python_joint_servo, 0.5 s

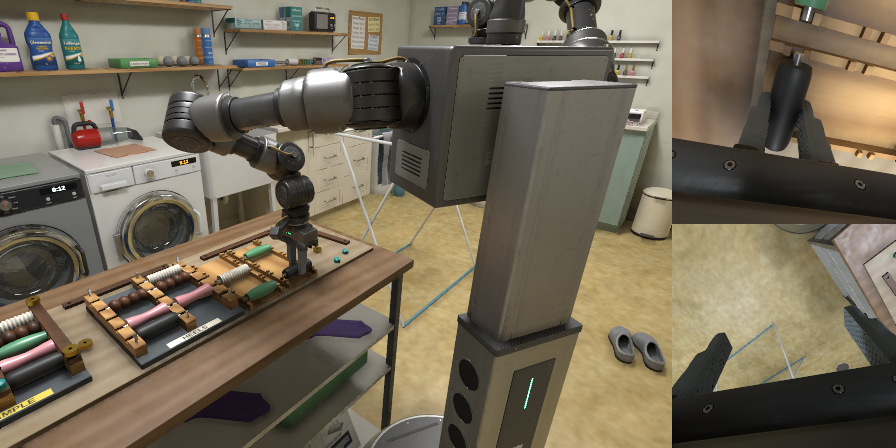R joints 135 33 -90 137 -76 43 -160, 339 -187 453, 0 0 -100, 0 100 0, 110. L joints 78 55 -121 132 -62 -32 98, 300 338 49, 0 0 -100, 89 45 0, 25. Torso joints 833. Base. Camera -610 589 582, 85 -34 -40, -36 -93 1
right.servo_j([2.361, 0.570, -1.575, 2.386, -1.326, 0.755, -2.801])
right.gripper.move(0.110)
left.servo_j([1.356, 0.962, -2.107, 2.305, -1.078, -0.557, 1.705])
left.gripper.move(0.025)
torso.move(0.833)
base.move(0.000, 0.000, 0.000)

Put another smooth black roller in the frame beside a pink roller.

right.servo_j([2.361, 0.569, -1.575, 2.386, -1.326, 0.755, -2.799])
left.servo_j([1.510, 1.282, -2.068, 2.366, -1.170, -0.402, 1.478])
left.gripper.move(0.000)
